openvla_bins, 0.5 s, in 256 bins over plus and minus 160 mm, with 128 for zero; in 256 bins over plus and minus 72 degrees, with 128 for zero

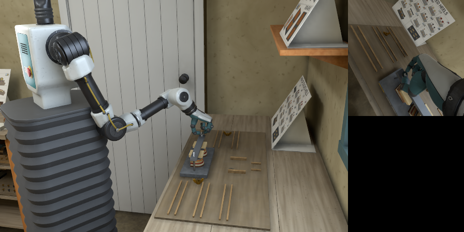R 127 86 1545, 4 94 33, 96 -13 26, 7, tips 18 31 107, 18 62 108, 7 45 63, -10 43 56, -22 42 51. Base. Camera 1486, -4 -95 -32

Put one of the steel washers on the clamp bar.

128 133 130 128 128 128 0 128 128 128 128 128 128 128 128 128 128 128 128 128 128 128 128 128 128
